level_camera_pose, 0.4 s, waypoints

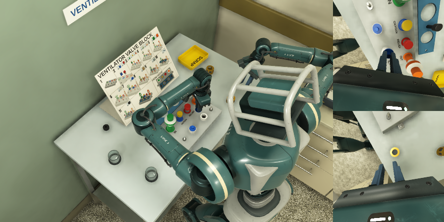R 364 1145 967, -21 97 -15, -58 0 81, 24. L 141 1167 841, 1 100 1, -37 0 93, 11. Base. Camera 1299, 0 82 58, 100 1 0
R591786492479597485442500581024 L535792460501600501463500593011 B500500500

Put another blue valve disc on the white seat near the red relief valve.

R591786491478597486441499581024 L543802462501600501463500593009
